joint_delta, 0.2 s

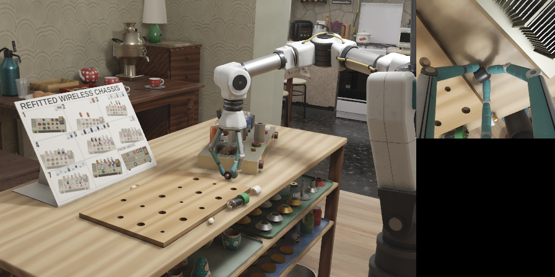R joints 107 19 -108 88 -81 76 26, 540 26 25, 0 0 -100, -77 -64 0, 20, tips 0 -20 199, 9 6 197, -15 11 200. Torso joints 254. Base. Camera -364 1147 548, 64 -72 -28, -74 -67 3

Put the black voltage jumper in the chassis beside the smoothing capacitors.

R519504513503516520497485t500508498i499499500m507488496 B500500500
